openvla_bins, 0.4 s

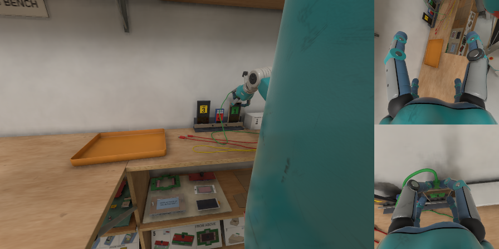R 274 -137 688, -5 21 98, 70 70 -12, 41, tips 0 -14 121, 15 0 121, 0 41 123, -41 0 123. L -246 -158 -40, 39 26 88, 85 26 -46, 126, tips 0 73 123, 73 0 123, 0 -73 123, -73 0 123. Base. Head -57 20. Camera 281, 0 -94 -34

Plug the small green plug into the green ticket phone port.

128 134 131 128 128 128 52 128 128 128 128 128 128 128 128 128 128 128 128 128 128 128 128 128 128 255 128 128 128 128 128 128 128 128 128 128 128 128 128 128 128 128 128
